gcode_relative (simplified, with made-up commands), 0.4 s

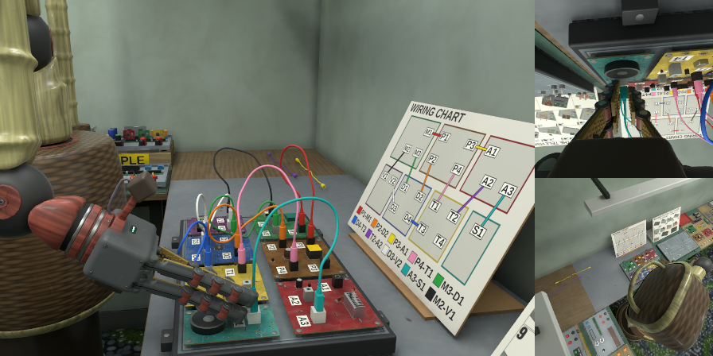R 546 -239 873, 77 38 -51, -42 91 4, 13. Base. Camera 711 -701 1160, -25 93 -26, 96 26 1

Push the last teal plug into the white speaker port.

G91 G1 X-1.1 Y-0.6 Z1.1 A0.0 B0.0 C0.0 S23.7
